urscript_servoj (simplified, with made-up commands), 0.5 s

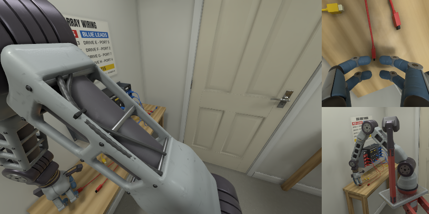R joints -36 37 115 -12 27 -134, 698 276 847, 7 -7 -100, -100 -3 -7, 16, tips 19 -16 131, 18 16 130, -18 16 130, -18 -16 130. Torso joints 419. Base. Camera 277 132 1414, 65 -56 -51, -65 -76 0
servoj([-0.6290, 0.6490, 2.0146, -0.2168, 0.4666, -2.3434])
rq_move(222)
set_thumb([0.019, -0.016, 0.131])
set_index([0.018, 0.016, 0.130])
set_middle([-0.018, 0.016, 0.130])
set_ring([-0.018, -0.016, 0.130])
set_torso([0.419])
set_base([0.000, 0.000, 0.0000])

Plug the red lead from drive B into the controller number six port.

servoj([-0.6246, 0.5975, 2.2418, -1.0659, 0.2259, -1.5522])
rq_move(235)
set_thumb([0.019, -0.014, 0.130])
set_index([0.018, 0.012, 0.130])
set_middle([-0.018, 0.012, 0.130])
set_ring([-0.018, -0.012, 0.130])
set_base([0.000, 0.000, 0.0001])
